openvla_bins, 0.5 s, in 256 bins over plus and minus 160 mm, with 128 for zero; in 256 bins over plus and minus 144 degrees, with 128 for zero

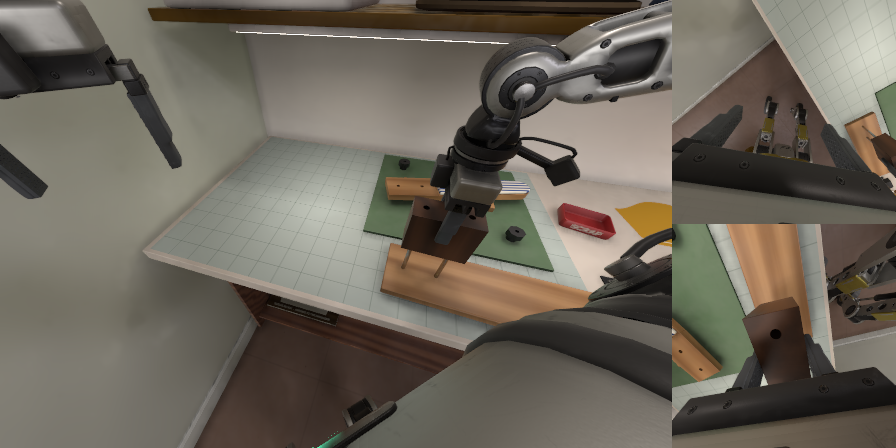R 180 0 375, 0 69 72, -32 69 -65, 50. L -235 -57 228, 0 69 72, 90 -31 30, 110. Base. Camera 439, 0 -69 -72

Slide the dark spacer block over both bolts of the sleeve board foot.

128 145 146 128 128 128 86 128 128 128 128 128 128 255 128 128 128
